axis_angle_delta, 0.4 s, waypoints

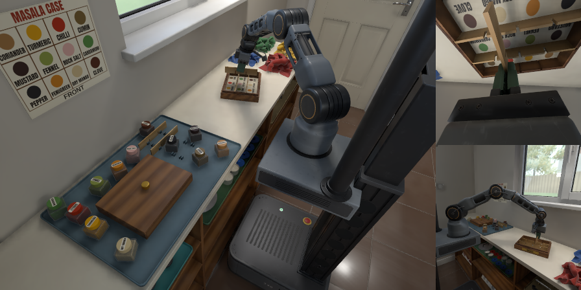R 511 -398 96, 16 6 -98, -34 94 0, 3. Base. Camera 46 734 703, 33 -64 -69, -88 -48 2

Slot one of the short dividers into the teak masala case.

position: -0.5 -3.3 -1.6; rotation: 0.02 -0.01 -1.00 1.0; gripper: 0.0
base: 0.0 0.0 0.0
